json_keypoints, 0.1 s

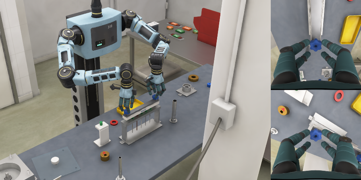R 508 -179 225, 0 0 -100, -48 88 0, 27, tips 19 -22 131, 19 22 131, -19 22 131, -19 -22 131. L 514 37 225, 0 0 -100, -100 3 0, 27, tips 19 21 131, 19 -22 131, -19 -22 131, -19 22 131. Base. Camera 1634 -1195 1269, -61 59 -52, 69 72 0
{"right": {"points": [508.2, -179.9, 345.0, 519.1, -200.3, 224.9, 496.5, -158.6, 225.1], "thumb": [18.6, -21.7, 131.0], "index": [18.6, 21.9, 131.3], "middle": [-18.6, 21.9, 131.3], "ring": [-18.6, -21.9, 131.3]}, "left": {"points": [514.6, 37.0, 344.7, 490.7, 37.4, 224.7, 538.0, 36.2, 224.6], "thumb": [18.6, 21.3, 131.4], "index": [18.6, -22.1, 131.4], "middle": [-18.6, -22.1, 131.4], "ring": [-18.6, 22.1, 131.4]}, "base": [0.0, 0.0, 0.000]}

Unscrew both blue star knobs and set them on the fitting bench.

{"right": {"points": [507.1, -179.9, 326.3, 515.9, -195.8, 206.2, 498.1, -163.0, 206.3], "thumb": [18.6, -17.4, 131.0], "index": [18.6, 16.5, 131.3], "middle": [-18.6, 16.5, 131.3], "ring": [-18.6, -16.5, 131.3]}, "left": {"points": [514.3, 37.7, 326.0, 496.3, 37.8, 206.0, 532.2, 36.9, 206.0], "thumb": [18.6, 16.1, 131.3], "index": [18.6, -16.7, 131.4], "middle": [-18.6, -16.7, 131.4], "ring": [-18.6, 16.7, 131.4]}, "base": [0.0, -0.1, 0.000]}
